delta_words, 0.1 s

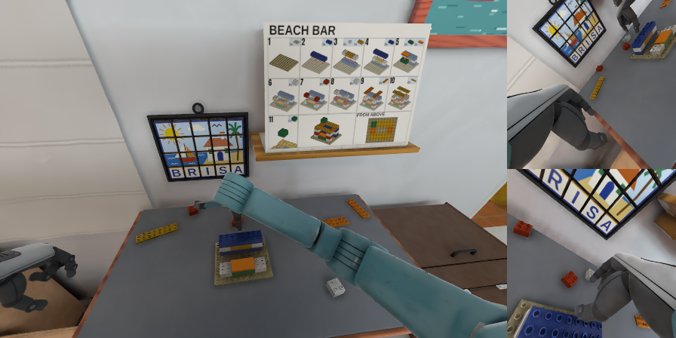R -34 451 396, 0 100 -1, 20 1 98, 34, tips 15 13 124, 15 80 125, 6 43 74. L -388 394 172, 0 100 0, -15 0 -99, 26, tips 15 -18 124, 15 -75 125, 6 -44 74. Base. Head -16 34. Camera 547, 0 56 83, 100 0 0

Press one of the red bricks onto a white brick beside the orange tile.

R left 17 down 26 away 36 tipaway 1 cw 7 tipleft 1 open 1t500500500i500500500m500500499 L right 0 tipaway 0 close 1t500500500i500500500m500500500 B500500500 E500500
